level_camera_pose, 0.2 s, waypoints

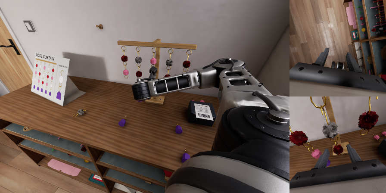R 38 305 529, 24 44 86, 96 1 -27, 56. L -411 318 -38, -25 94 23, 67 0 74, 56. Base. Head -47 34. Camera 1249, 0 56 83, 100 0 0
R509576382524544586596501473056 L397580240475594523567500574056 B500500500 E500500

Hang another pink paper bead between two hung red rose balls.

R511572374525544586596500472056 L397580240474594524568500574056
